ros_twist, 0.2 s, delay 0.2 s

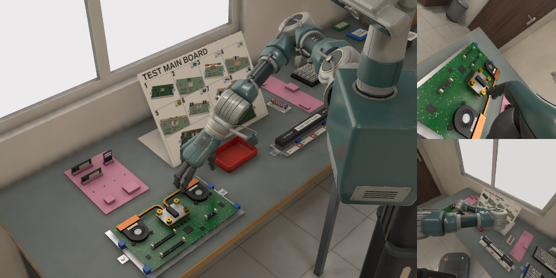R 404 -194 886, 13 -13 -98, 70 71 0, 96, tips 15 -12 123, 24 106 124, 6 106 125, -10 40 66, -22 40 59. Base. Camera 325 781 1802, 4 -78 -63, -100 -5 0

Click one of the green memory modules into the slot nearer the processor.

twist: {linear: {x: 0.125, y: 0.022, z: 0.019}, angular: {x: 0.20, y: -0.28, z: -0.61}}
gripper: {position: 0.076}
thumb: {thumb_x: 0.000, thumb_y: 0.058, thumb_z: 0.004}
index: {index_x: 0.000, index_y: -0.047, index_z: 0.004}
middle: {middle_x: 0.000, middle_y: -0.049, middle_z: 0.003}
ring: {ring_x: 0.000, ring_y: 0.000, ring_z: 0.000}
little: {little_x: 0.000, little_y: 0.000, little_z: 0.000}
cmd_vel: {linear: {x: 0.000, y: 0.000}, angular: {z: 0.00}}
